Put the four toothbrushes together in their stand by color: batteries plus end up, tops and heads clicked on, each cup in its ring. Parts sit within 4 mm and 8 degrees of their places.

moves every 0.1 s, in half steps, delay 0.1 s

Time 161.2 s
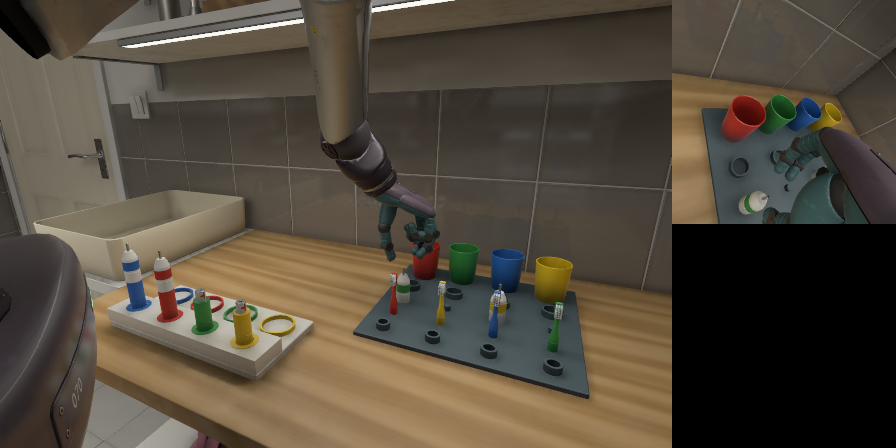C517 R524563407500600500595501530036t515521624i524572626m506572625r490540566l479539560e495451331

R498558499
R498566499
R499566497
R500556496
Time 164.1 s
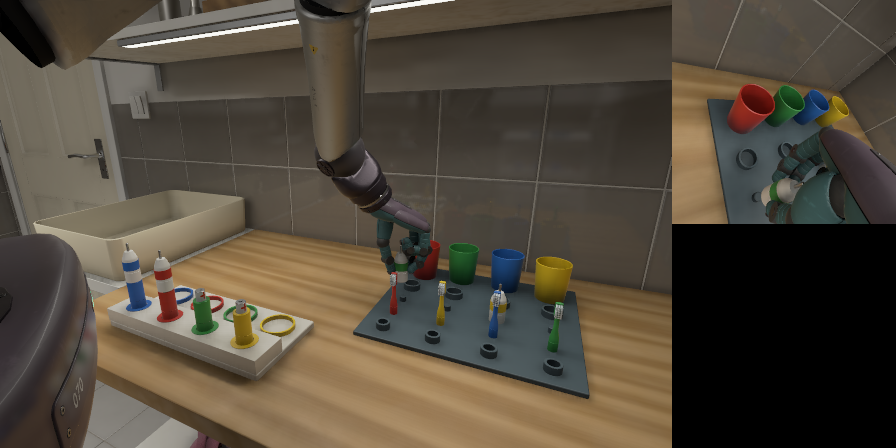C517 R520563406500600500595500530017t515529625i521561626m503560625r490540566l479539560e493449331

R413400464
R398414458
R387428455
R378444453
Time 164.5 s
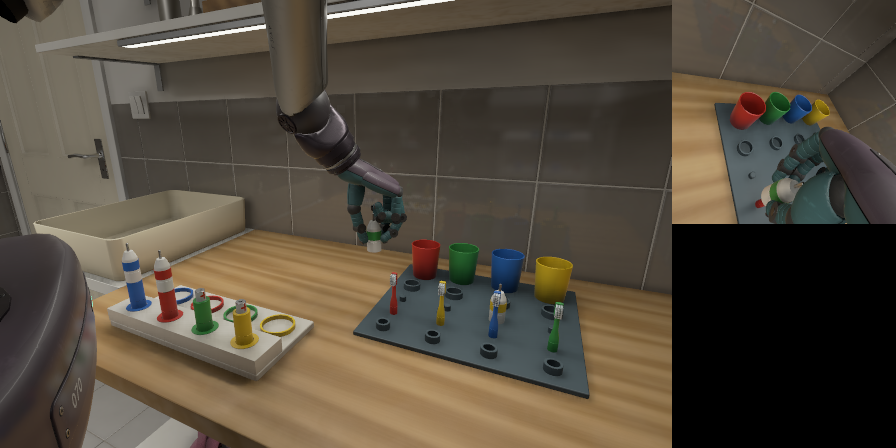C517 R505548400500600500595499530017t515529625i521561626m503560625r490540566l479539560e485436325

R374460449
R369474449
R368484447
R366492448
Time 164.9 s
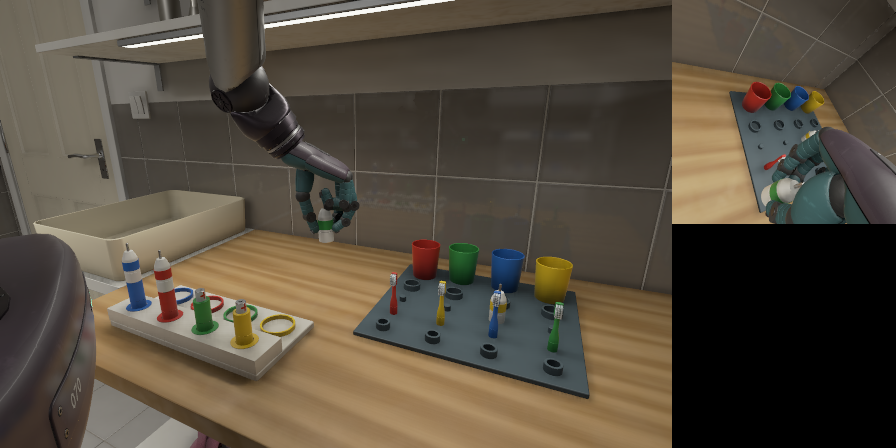C517 R485543393501600500595499530017t515529625i521561626m503560625r490540566l479539560e475428322

R366496446
R366500446
R368502447
R374508449
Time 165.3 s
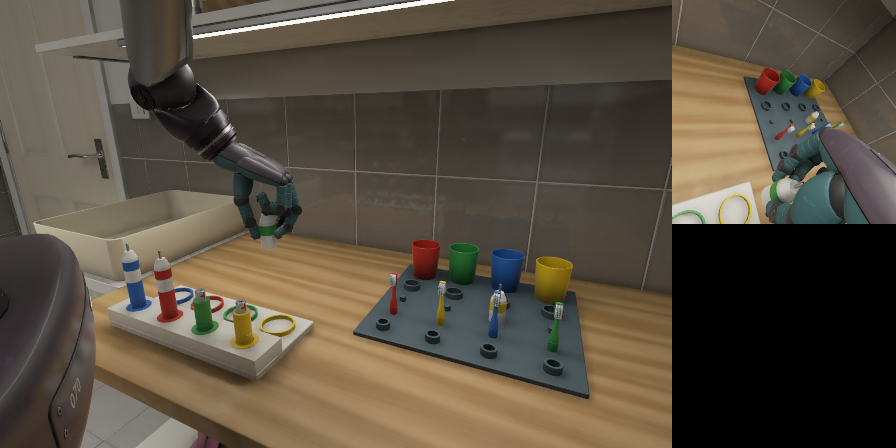C517 R463543385501600500595499530017t515529625i521561626m503560625r490540566l479539560e467425323

R383512453
R404518460
R428524471
R456530481
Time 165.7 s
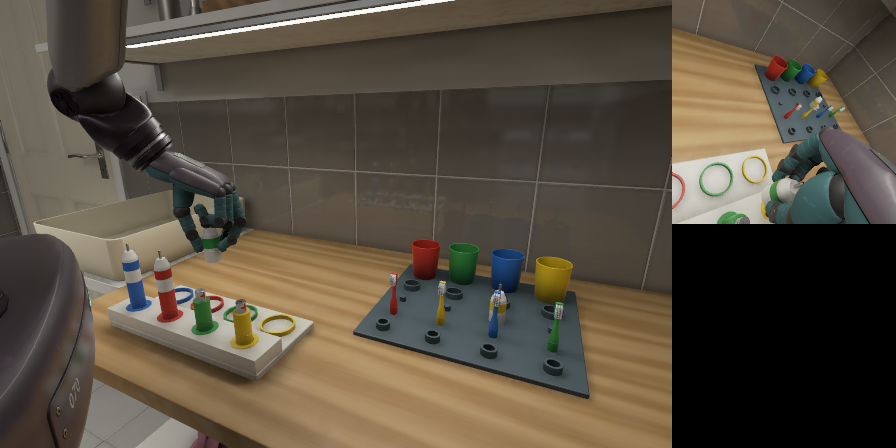C517 R447546378501600500595499530017t515529625i521561626m503560625r490540566l479539560e462426329

R478534490
R492526494
hold
hold
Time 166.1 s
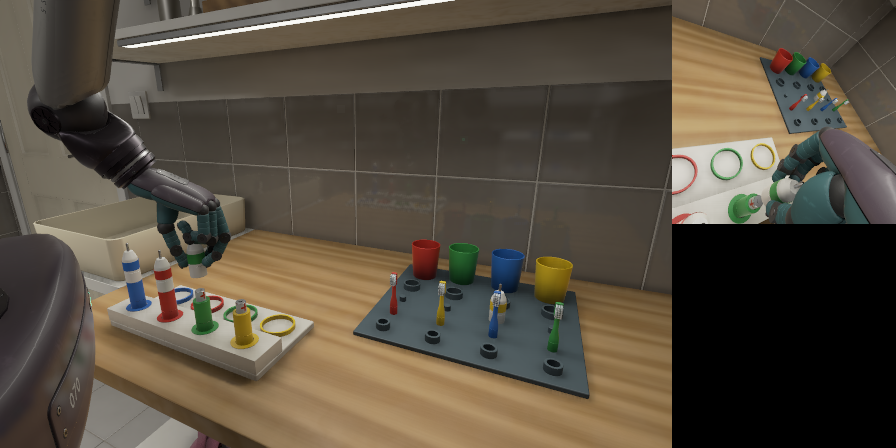C517 R444550377500600500595500530017t515529625i521561626m503560625r490540566l479539560e461429333

hold
hold
R498508499503500503500
R498518499505500504500
R499524497505500504500
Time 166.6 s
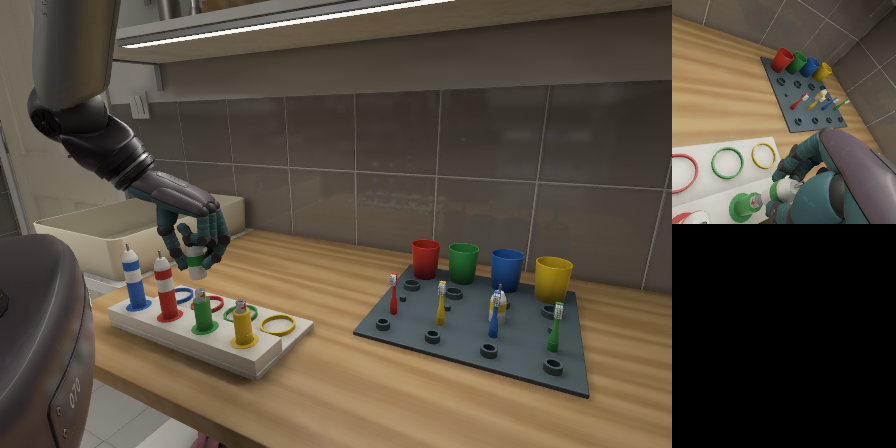C517 R444551377500600501595500530017t515529625i521561626m503560625r490540566l479539560e462430334

R499526497
R499524497
R499524497
R499524497
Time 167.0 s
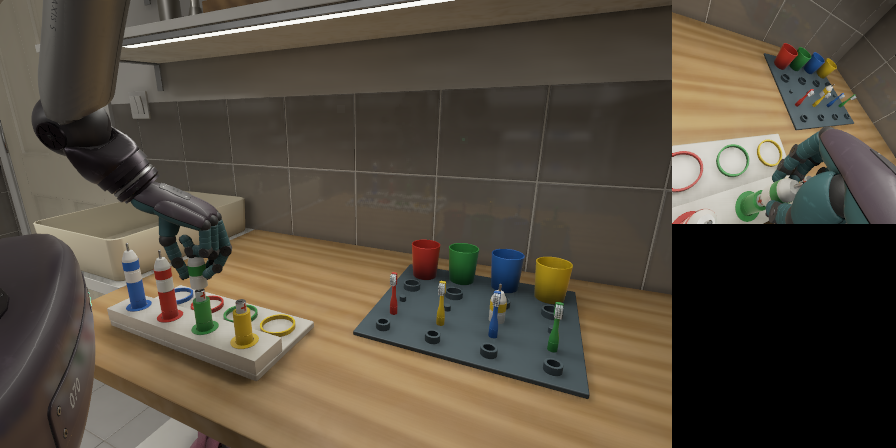C517 R444555377498600502595501530017t515529625i521561626m503560625r490540566l479539560e462432337

R499526497
R499520497
hold
hold
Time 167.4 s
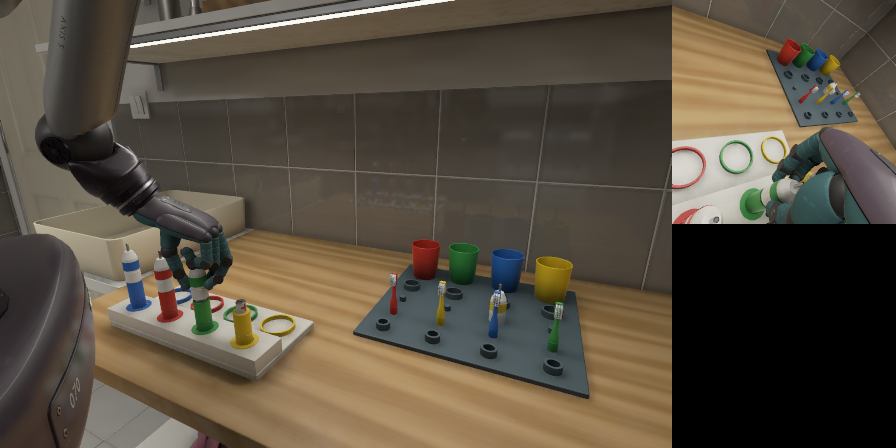C517 R444559377498600502595501530017t515529625i521561626m503560625r490540566l479539560e462435340

hold
Rt500501500i500500499m501500501
R501502498i500500499m501500500
R501514498t500499500i500501500m500501500
R501530498498500499500t500497499i500502500m499503499
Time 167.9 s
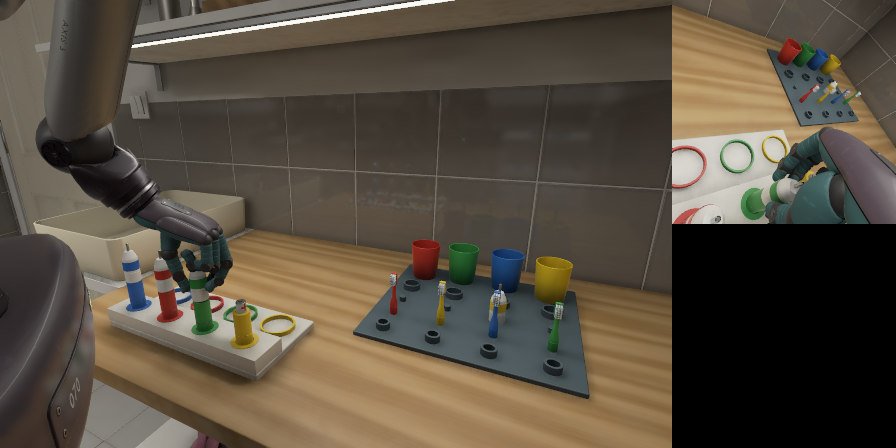C517 R444560377498600502595501530019t514528625i522562625m504561625r490540566l479539560e462435341

R501552498496500498500t500495500i499505501m499505500
R501564498t500492499i500511500m500511500
R500562500499500497500t501494500i501509500m502508501
R499552497t501497499i502505499
